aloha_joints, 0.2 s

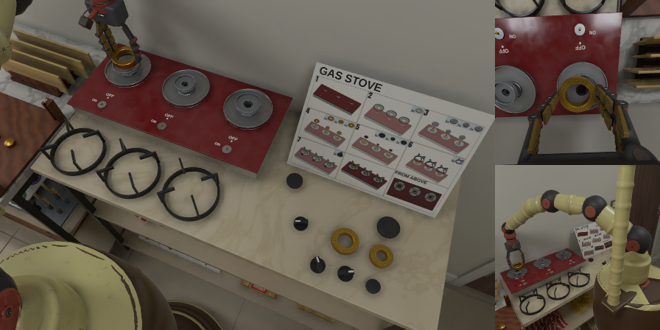R joints -25 57 18 49 0 56 26, 743 340 1011, -1 0 -100, 1 100 0, 78. Torso joints 421. Base. Camera 111 -328 1790, 46 20 -87, 38 -92 -1
[-0.443, 0.997, 0.316, 0.847, -0.001, 0.980, 0.455, 0.59, 0.421, 0.000, 0.000, 0.000]

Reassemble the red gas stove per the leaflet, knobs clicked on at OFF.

[-0.454, 1.024, 0.301, 0.817, 0.005, 0.990, 0.462, 0.51, 0.421, 0.000, 0.000, 0.000]
